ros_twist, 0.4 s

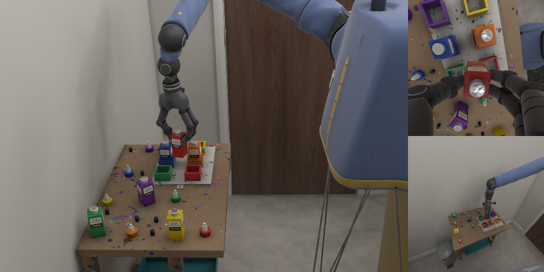R 660 -169 167, -3 0 -100, -95 32 3, 36, tips 0 -29 175, 15 30 177, -15 29 177. Base. Camera 412 1325 946, 9 -88 -46, -100 -7 -6

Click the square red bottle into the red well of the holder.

twist: {linear: {x: -0.090, y: 0.044, z: -0.080}, angular: {x: 0.00, y: 0.02, z: 0.72}}
gripper: {position: 0.021}
thumb: {thumb_x: 0.000, thumb_y: 0.000, thumb_z: 0.000}
index: {index_x: 0.000, index_y: 0.000, index_z: 0.000}
middle: {middle_x: 0.000, middle_y: 0.000, middle_z: 0.000}
cmd_vel: {linear: {x: 0.000, y: 0.000}, angular: {z: 0.000}}
